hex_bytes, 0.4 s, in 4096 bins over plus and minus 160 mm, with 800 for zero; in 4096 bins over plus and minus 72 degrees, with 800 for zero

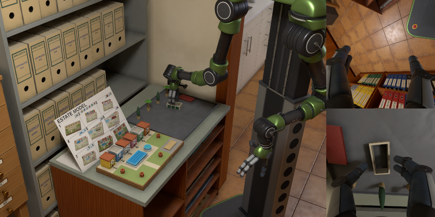R 76 1258 2178, 0 100 0, -37 0 -93, 58, tips 0 -38 146, 12 37 146, -12 37 147. L 402 1172 1372, -38 90 -22, 79 43 44, 126, tips 0 75 145, 12 -74 147, -12 -74 147. Base. Camera 2095, 0 52 85, 100 0 0

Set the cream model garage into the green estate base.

7FE80A9158008008008AB800800800800800800800800800800800800800800800000800800800800800800800800800800800800
